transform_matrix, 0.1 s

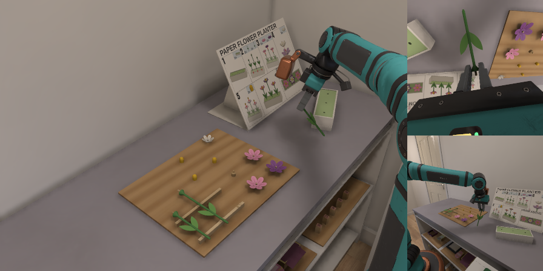R 624 -190 155, 22 23 -95, -61 79 5, 16. Camera -219 568 819, 73 -36 -58, -45 -89 -1
matrix: -0.766 -0.606 0.216 0.624 -0.563 0.794 0.230 -0.190 -0.311 0.054 -0.949 0.155; gripper: 0.016

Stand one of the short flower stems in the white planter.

matrix: -0.691 -0.645 0.325 0.639 -0.565 0.763 0.313 -0.264 -0.450 0.032 -0.892 0.173; gripper: 0.010
